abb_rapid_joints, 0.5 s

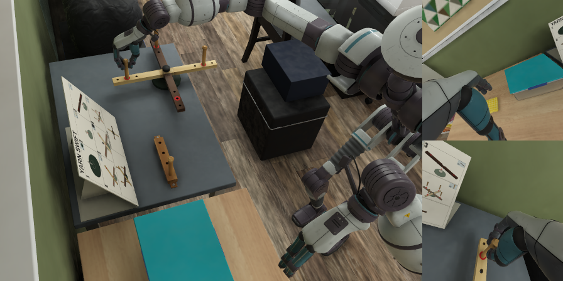R joints 124 85 -87 80 73 -57 33, 731 -790 128, 7 3 -100, 85 -52 4, 1, tips 22 45 153, 34 74 155, 9 59 153. L joints 110 41 -37 105 57 -111 41, 765 235 345, 0 0 -100, -100 0 0, 119, tips 22 14 152, 30 -130 154, 6 -130 154. Torso joints 331. Base. Camera 1218 364 1210, -40 -47 -78, -82 57 8
T_ROB_R: MoveAbsJ [123.7,84.8,-86.6,80.3,72.7,-57.1,32.6], vmax, fine, tool0;
T_ROB_R: g_MoveTo 0.7;
T_ROB_R: Set_thumb [21.9,45.1,153.1];
T_ROB_R: Set_index [33.8,73.6,154.7];
T_ROB_R: Set_middle [8.8,58.8,152.8];
T_ROB_L: MoveAbsJ [110.3,40.9,-37.2,105.3,57.4,-110.5,41.0], vmax, fine, tool0;
T_ROB_L: g_MoveTo 119.0;
T_ROB_L: Set_thumb [21.5,13.6,151.9];
T_ROB_L: Set_index [29.9,-129.6,153.6];
T_ROB_L: Set_middle [5.8,-130.1,154.5];
Set_torso [331.1];
Set_base [0.0,0.0,0.0];

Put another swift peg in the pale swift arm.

T_ROB_R: g_MoveTo 12.1;
T_ROB_R: Set_thumb [21.7,38.6,153.3];
T_ROB_R: Set_index [33.7,80.7,154.7];
T_ROB_R: Set_middle [8.7,67.3,153.5];
